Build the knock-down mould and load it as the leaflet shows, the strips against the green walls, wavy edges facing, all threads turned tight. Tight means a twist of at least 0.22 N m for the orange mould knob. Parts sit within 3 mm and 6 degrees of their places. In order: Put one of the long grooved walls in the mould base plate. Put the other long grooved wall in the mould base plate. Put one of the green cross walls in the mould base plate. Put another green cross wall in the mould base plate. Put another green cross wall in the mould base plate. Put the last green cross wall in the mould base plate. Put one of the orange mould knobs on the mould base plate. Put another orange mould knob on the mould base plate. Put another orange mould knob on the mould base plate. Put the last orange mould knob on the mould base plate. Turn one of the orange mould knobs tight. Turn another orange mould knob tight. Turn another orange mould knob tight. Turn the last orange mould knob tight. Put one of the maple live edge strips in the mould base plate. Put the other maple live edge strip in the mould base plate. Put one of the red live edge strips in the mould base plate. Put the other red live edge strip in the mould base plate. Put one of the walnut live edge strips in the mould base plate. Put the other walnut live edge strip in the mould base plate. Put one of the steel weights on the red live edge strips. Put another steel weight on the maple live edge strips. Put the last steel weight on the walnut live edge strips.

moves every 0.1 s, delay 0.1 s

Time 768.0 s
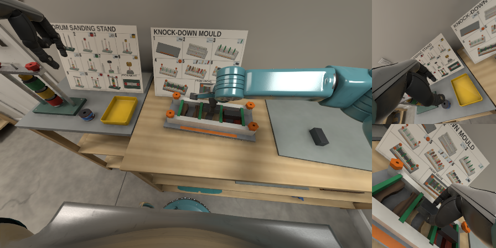C555 R529596338499600501519499598012t515528624i515565625m507545563e595539292 L418541332500600501517501401026t515482624i515424625m506457574e372525264

R500505500
R500508500
R500508500
R500507499
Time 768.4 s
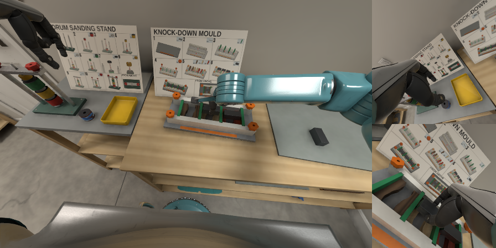C555 R529599338498600502518498598012t515528624i515565625m507545563e596541292 L418541332500600501517501401026t515482624i515424625m506457574e372525264

R500505500
R500503500
R500501500
hold
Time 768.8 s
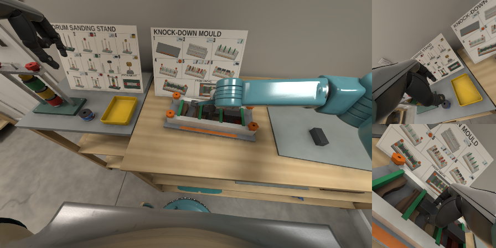C555 R529602338498600502519498598012t515528624i515565625m507545563e596542292 L418541332500600501517501401026t515482624i515424625m506457574e372525264

hold
R500500499t501508498i501492498
Rt500499500i500499500
R500499500i500501500
R500499500t500498500i500501500
